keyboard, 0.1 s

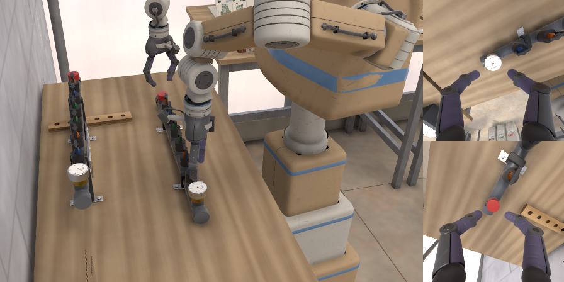R -149 726 1413, 0 100 0, -77 0 -64, 41, tips 0 -29 146, 0 29 147. L -25 698 928, 0 100 1, 16 0 99, 52, tips 0 35 146, 0 -34 146. Base. Camera 840, 0 56 83, 100 -1 0

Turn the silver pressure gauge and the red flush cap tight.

R> d6 r16 w1 L> d10 r7 w2
